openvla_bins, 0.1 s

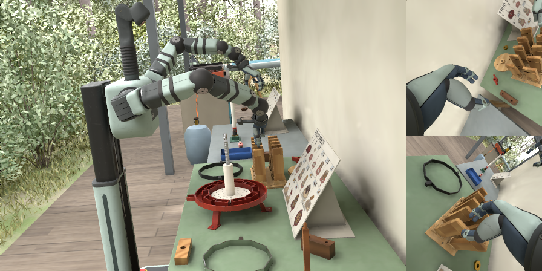R 235 33 1782, 11 96 24, 6 -25 97, 30, tips 13 18 105, 20 61 105, 5 61 105, -8 33 56. L 252 -232 2073, 9 97 24, -90 -3 44, 48, tips 12 -9 104, 20 -69 105, 5 -70 105, -8 -34 55. Base. Camera 686, -10 -97 -24

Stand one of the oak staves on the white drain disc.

128 131 129 128 128 128 94 128 128 128 128 128 128 128 127 128 128 128 128 128 128 128 128 128 128 154 128 128 128 128 128 128 128 128 128 128 128 128 128 128 128
